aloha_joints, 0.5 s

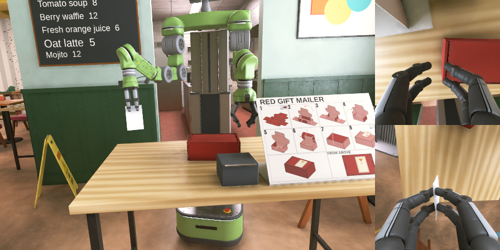R joints 14 -9 85 40 63 -141 24, 539 -278 208, 13 10 -99, 93 34 16, 0, tips 18 -9 145, 18 1 144, -18 3 144, -18 -8 145. L joints 4 2 75 27 54 -140 146, 545 225 147, -8 -1 -100, 11 -99 0, 24, tips 18 20 147, 18 -20 147, -18 -20 147, -18 20 147. Torso joints 722. Base. Camera 1566 222 368, -95 -22 -22, -22 97 -4
[0.063, 0.033, 1.313, 0.477, 0.943, -2.435, 2.556, 0.19, 0.018, 0.020, 0.147, 0.018, -0.020, 0.147, -0.018, -0.020, 0.147, -0.018, 0.020, 0.147, 0.243, -0.159, 1.486, 0.694, 1.095, -2.467, 0.411, 0.00, 0.018, -0.009, 0.145, 0.018, 0.001, 0.144, -0.018, 0.003, 0.144, -0.018, -0.008, 0.145, 0.722, 0.000, 0.000, 0.000]

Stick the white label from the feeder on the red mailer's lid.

[0.062, 0.029, 1.312, 0.485, 0.938, -2.430, 2.552, 0.19, 0.018, 0.019, 0.146, 0.018, -0.019, 0.147, -0.018, -0.019, 0.147, -0.018, 0.019, 0.147, 0.052, -0.436, 1.333, 1.263, 0.928, -2.227, -0.225, 0.00, 0.018, 0.013, 0.131, 0.018, -0.025, 0.128, -0.018, -0.021, 0.131, -0.018, 0.023, 0.124, 0.722, 0.000, 0.000, 0.000]
